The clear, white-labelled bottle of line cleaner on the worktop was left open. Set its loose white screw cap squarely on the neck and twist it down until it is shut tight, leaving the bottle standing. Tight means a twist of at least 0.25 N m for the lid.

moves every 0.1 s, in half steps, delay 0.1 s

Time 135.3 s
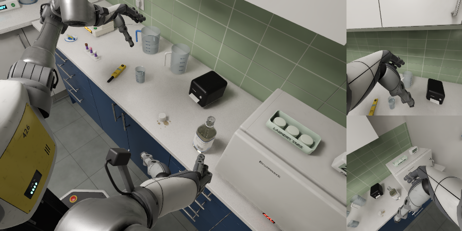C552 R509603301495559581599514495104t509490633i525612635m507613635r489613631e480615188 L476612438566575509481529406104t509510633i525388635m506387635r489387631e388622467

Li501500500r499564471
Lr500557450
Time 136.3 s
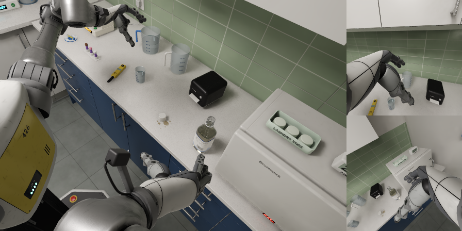C552 R509603301495559581599514495104t509490633i525612635m507613635r489613631e479615188 L476613439566574509479530407097t509505634i526392636m506391635r489457571e386623467

L516572538508522493500t502490500i500510500m500510500e428606469
L521586544508526493500t501495500i500504500m500505500
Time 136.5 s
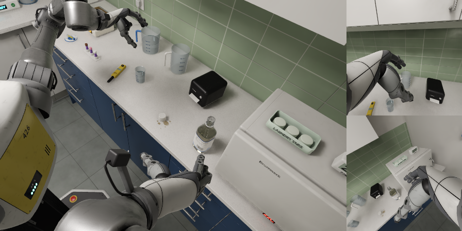C552 R509603301495559581599514495104t509490633i525612635m507613635r489613631e480615188 L478619441567574507475532409084t511498634i526399636m506397635r489457571e380630465

L526592538508524496500t501496500i500503500m500505500
L530596523506518502500i500503500m500504500
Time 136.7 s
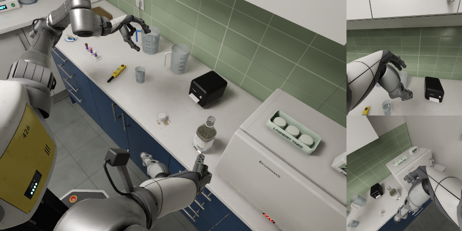C552 R509603301495559581599514495104t509490633i525612635m507613635r489613631e479615188 L480627446569573503467534412073t511493634i526404636m506403635r489457571e372641461

L536592502503508510500t500501500i500498500m501500500
L537586478498496519500t500493500i500502500m500503500
